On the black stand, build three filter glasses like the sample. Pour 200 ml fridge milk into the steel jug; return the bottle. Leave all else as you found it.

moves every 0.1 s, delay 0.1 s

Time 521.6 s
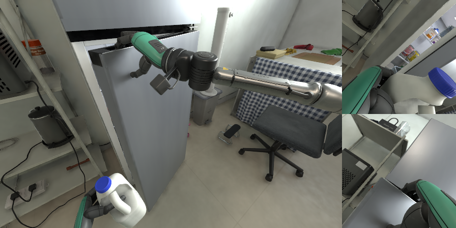C538 R476530344428552545455415527057t516510625i521582626m504582625r487583622l473581610e600534280 L456621299569517570572487432061t507495623i521420625m504418626r487415621l473411609e433588169 E500524

R542497481498489497500l501498500
R542497482497491496500 Lt510455492l501500500
R543497484497494495500l501500500
R543497485497495494500t499499500e525484468
R544496487497496494500t499498501l501501500e521486469
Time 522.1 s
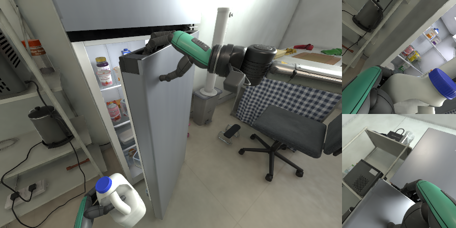C538 R498529335425559532446419523054t516514624i521582626m504582625r487583622l474581610e616526264 L456621299569517570572487432061t505495623i521420625m504418626r487414621l473410609e433589169 E500524

R544497489497496493500l500503500e518490472
R544497490498495493500e514492472
R544499493497495493500t500499500l499502500e512498478
R543496495498495493500l499501500e509498481
R544497497498496493500
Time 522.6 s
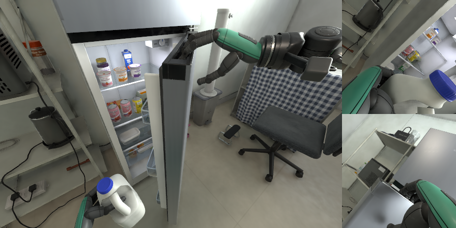C538 R522529330431569522434427521056t515512625i521582626m504582625r487584622l474585610e624523251 L456622299569517570572487432061t505495623i521420625m504418626r487414621l474410609e433589169 E500524

R545496498498496494500l499500500
R546497499498496493500r500498500
R545497501498495493500r500497500
R544497503498495493500
R543497505498495493500 Lt513455492l499502501
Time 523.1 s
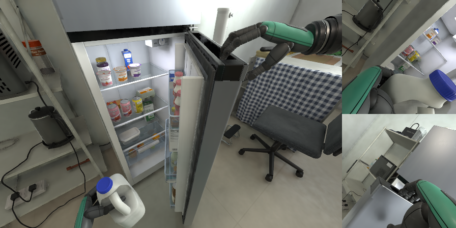C538 R546528329438577515425437517056t515511625i521582626m504582625r487583622l473585610e626524246 L456622299569517570572487432061t504495623i521420625m504418626r487414621l474410609e433589169 E500524

R542497507499496494500r500498499
R541498508499496496500e495492507
R537499508499496498500e495494508
R531498507500497499500
R523500506500498499500r500500501
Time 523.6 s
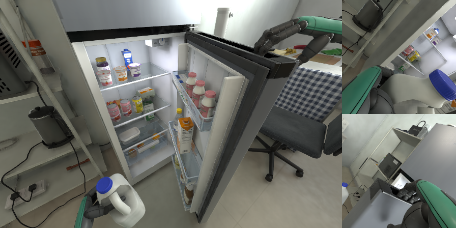C538 R567527334443582509419443513056t515511625i521582626m504582625r488582621l473585610e624522250 L456622299569517570572487432061t505495623i521420625m504418626r487414621l473410609e433589169 E500524

R516500504500498500500r500501501
R507500502
Rr500501500
R499499499
hold
